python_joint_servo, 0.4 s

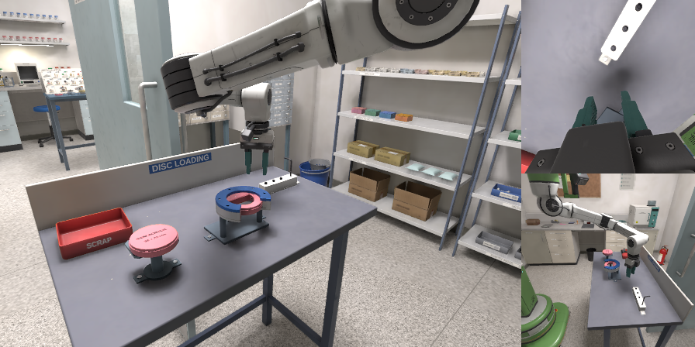R joints -33 72 97 87 -72 -82 -9, 803 -127 110, 0 0 -100, -74 -68 0, 40. Torso joints 569. Base. Camera 123 438 441, 71 -61 -36, -64 -76 2
arm.servo_j([-0.572, 1.259, 1.698, 1.514, -1.261, -1.428, -0.158])
arm.gripper.move(0.040)
torso.move(0.569)
base.move(0.000, 0.000, 0.000)

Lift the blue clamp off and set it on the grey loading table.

arm.servo_j([-0.838, 1.360, 1.766, 1.758, -1.322, -1.427, 0.424])
